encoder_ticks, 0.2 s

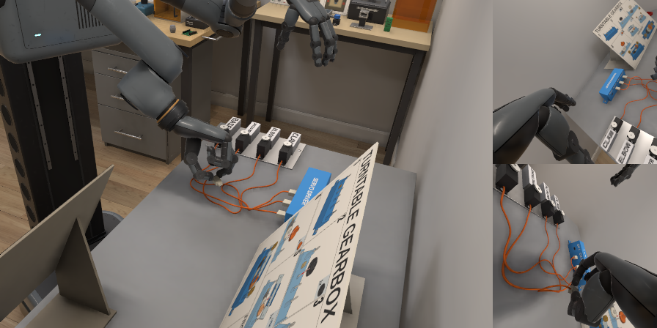R joints 118 29 -123 103 -150 30 -99, 562 47 68, 46 -14 -88, 48 87 12, 0, tips 16 34 108, 25 57 109, 6 45 63, -14 42 56. L joints 8 57 14 133 56 -97 30, 492 354 245, 0 0 -100, -100 0 0, 96, tips 17 13 122, 29 -106 123, 6 -107 125, -18 -107 121. Torso joints 617. Base. Camera 1064 -432 564, -56 62 -55, 71 70 8
3389,2373,644,3216,346,2394,922,0,16,34,108,25,57,109,6,45,63,-14,42,56,2143,2698,2212,3558,2682,944,2392,96,17,13,122,29,-106,123,6,-107,125,-18,-107,121,617,0,0,2048

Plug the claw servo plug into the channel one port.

3363,2362,679,3172,359,2323,811,0,21,55,96,23,40,96,6,45,63,-13,42,56,2141,2698,2212,3558,2681,945,2391,96,17,13,122,29,-106,123,6,-107,125,-18,-107,121,618,0,0,2048
